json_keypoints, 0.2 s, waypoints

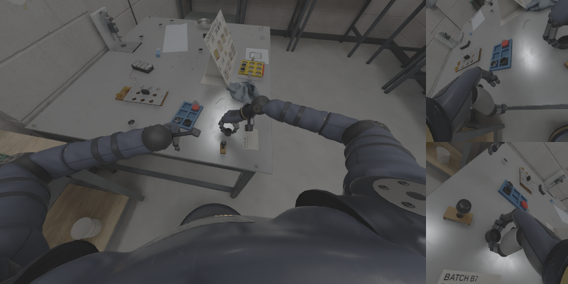R 516 -171 766, 0 0 -100, 50 87 0, 32, tips 15 23 124, 24 69 126, 6 70 125, -10 40 61, -21 40 55. L 450 74 843, 0 -1 -100, -100 2 0, 54, tips 15 -13 125, 24 -81 126, 6 -81 126, -10 -40 66, -21 -39 59. Base. Camera 117 -13 1357, 51 -10 -86, -19 -98 0
{"right": {"points": [515.9, -171.1, 886.3, 503.3, -193.5, 766.3, 529.0, -148.5, 766.4], "thumb": [15.2, 22.7, 124.4], "index": [24.4, 69.4, 125.9], "middle": [6.4, 69.6, 125.3], "ring": [-10.1, 39.9, 60.6], "little": [-21.0, 39.7, 54.8]}, "left": {"points": [450.0, 74.8, 963.1, 413.3, 75.0, 843.0, 486.8, 73.1, 843.1], "thumb": [14.9, -12.7, 124.6], "index": [23.7, -81.2, 125.8], "middle": [6.1, -81.3, 125.8], "ring": [-9.7, -40.5, 65.8], "little": [-21.0, -39.4, 59.3]}, "base": [0.0, 0.0, 0.000]}

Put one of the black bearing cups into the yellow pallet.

{"right": {"points": [516.0, -171.1, 887.2, 507.1, -187.2, 767.2, 525.5, -155.0, 767.2], "thumb": [16.2, 33.1, 122.6], "index": [23.4, 62.5, 124.6], "middle": [6.4, 65.6, 123.3], "ring": [-10.2, 41.1, 58.3], "little": [-21.0, 39.7, 52.8]}, "left": {"points": [450.3, 75.7, 962.9, 413.4, 75.9, 842.9, 487.4, 74.1, 843.0], "thumb": [15.0, -11.9, 124.6], "index": [23.7, -81.4, 125.8], "middle": [6.1, -81.4, 125.8], "ring": [-9.8, -40.5, 65.6], "little": [-20.7, -39.5, 59.5]}, "base": [0.0, 0.0, -0.001]}
